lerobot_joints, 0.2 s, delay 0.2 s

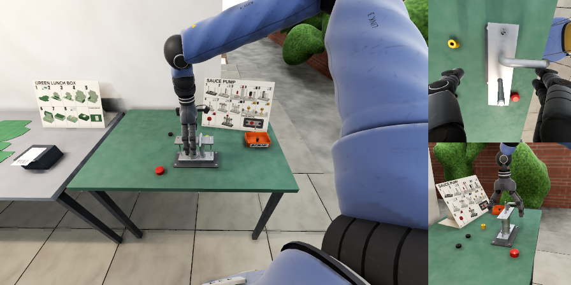R joints 123 30 -121 116 -68 21 13, 674 -134 149, -3 -2 -100, -93 37 2, 147, tips 0 -86 177, 15 84 178, -15 84 179. Torso joints 607. Camera 135 -35 609, 69 -26 -67, -36 -93 0
{"j1.pos": 123.5, "j2.pos": 30.4, "j3.pos": -120.8, "j4.pos": 116.2, "j5.pos": -68.0, "j6.pos": 21.1, "j7.pos": 13.4, "grip.pos": 97, "thumb_x.pos": 0.0, "thumb_y.pos": -86.0, "thumb_z.pos": 177.0, "index_x.pos": 15.2, "index_y.pos": 83.8, "index_z.pos": 178.4, "middle_x.pos": -15.2, "middle_y.pos": 83.9, "middle_z.pos": 178.8, "t1.pos": 606.6}

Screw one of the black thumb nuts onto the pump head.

{"j1.pos": 128.9, "j2.pos": 30.2, "j3.pos": -119.7, "j4.pos": 114.3, "j5.pos": -70.4, "j6.pos": 27.6, "j7.pos": 10.8, "grip.pos": 77, "thumb_x.pos": 0.0, "thumb_y.pos": -71.9, "thumb_z.pos": 176.9, "index_x.pos": 15.2, "index_y.pos": 65.0, "index_z.pos": 178.4, "middle_x.pos": -15.2, "middle_y.pos": 66.4, "middle_z.pos": 178.5, "t1.pos": 607.7}
